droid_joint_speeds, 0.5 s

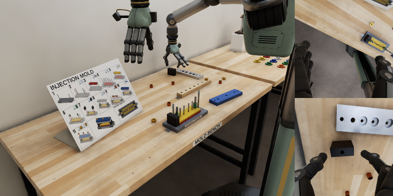R joints 89 44 -125 57 -59 19 -59, 590 -480 75, -2 1 -100, -97 23 3, 69, tips 0 -44 145, 23 102 129, 0 43 147, -23 103 129. L joints -15 136 22 119 -65 38 -126, 439 349 413, 0 0 -100, 0 -100 0, 126, tips 0 76 145, 23 -74 147, 0 -74 147, -23 -74 147. Torso joints 876. Base. Camera 92 1113 655, 36 -82 -45, -92 -38 -4

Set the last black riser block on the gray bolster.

[-0.01, 0.00, 0.00, -0.01, 0.00, 0.00, 0.00, 0.45, 0.000, 0.000, 0.000, 0.000, 0.000, 0.000, 0.000, 0.000, 0.000, 0.000, 0.000, 0.000, 0.00, 0.00, 0.00, 0.00, 0.00, 0.00, 0.00, 0.00, 0.000, 0.000, 0.000, 0.000, 0.000, 0.000, 0.000, 0.000, 0.000, 0.000, 0.000, 0.000, 0.000, 0.000, 0.000, 0.000]
